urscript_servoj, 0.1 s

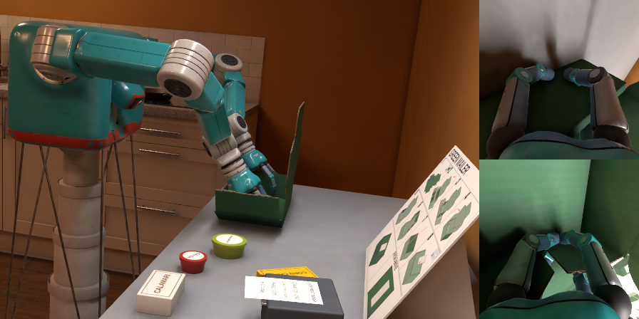R joints 87 37 -111 102 41 -57 158, 517 -147 17, 56 -3 -83, 53 -75 39, 4, tips 0 -7 122, 7 0 122, 0 10 123, -7 0 123. L joints 81 35 -102 99 36 -54 -32, 526 83 24, 59 -15 -79, 65 67 36, 23, tips 0 18 122, 18 0 122, 0 -19 122, -19 0 122. Torso joints 446. Base. Camera 547 -1447 433, -7 98 -21, 99 9 9
servoj([1.5139, 0.6470, -1.9330, 1.7752, 0.7188, -1.0035, 2.7551]) # right
rq_move(247) # right
set_thumb([0.000, -0.007, 0.122]) # right
set_index([0.007, 0.000, 0.122]) # right
set_middle([0.000, 0.010, 0.123]) # right
set_ring([-0.007, 0.000, 0.123]) # right
servoj([1.4109, 0.6062, -1.7733, 1.7205, 0.6200, -0.9401, -0.5668]) # left
rq_move(208) # left
set_thumb([0.000, 0.018, 0.122]) # left
set_index([0.018, 0.000, 0.122]) # left
set_middle([0.000, -0.019, 0.122]) # left
set_ring([-0.019, 0.000, 0.122]) # left
set_torso([0.446])
set_base([0.000, 0.000, 0.0000])

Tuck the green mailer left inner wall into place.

servoj([1.5137, 0.6521, -1.9275, 1.7822, 0.7149, -1.0105, 2.7543]) # right
rq_move(255) # right
set_thumb([0.000, 0.001, 0.118]) # right
set_index([-0.004, 0.000, 0.115]) # right
set_middle([-0.001, -0.003, 0.116]) # right
set_ring([0.005, 0.000, 0.116]) # right
servoj([1.4142, 0.6089, -1.7729, 1.7278, 0.6142, -0.9446, -0.5588]) # left
rq_move(212) # left
set_thumb([0.000, 0.017, 0.122]) # left
set_index([0.015, 0.000, 0.121]) # left
set_middle([0.000, -0.018, 0.121]) # left
set_torso([0.444])
